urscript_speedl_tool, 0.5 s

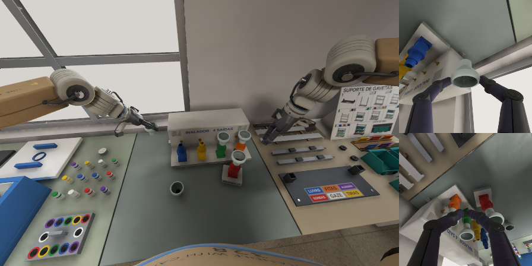R 257 389 346, -19 98 10, -49 0 -87, 5, tips 0 -11 146, 0 10 147. L -230 416 450, 26 85 47, -87 0 49, 50, tips 0 33 145, 0 -33 146. Base. Head -7 45. Camera 610, 0 72 70, 100 0 0

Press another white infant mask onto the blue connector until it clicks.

speedl(in_tool([0.000, 0.000, 0.000, 0.00, 0.00, 0.00]), a=5) # right
rq_move(246) # right
set_thumb([0.000, 0.000, 0.000]) # right
set_index([0.000, 0.000, 0.000]) # right
speedl(in_tool([-0.038, -0.197, -0.030, 0.00, 0.00, 0.00]), a=5) # left
rq_move(185) # left
set_thumb([0.000, 0.000, 0.000]) # left
set_index([0.000, 0.000, 0.000]) # left
set_base([0.000, 0.000, 0.000])
set_head([0.00, 0.00])
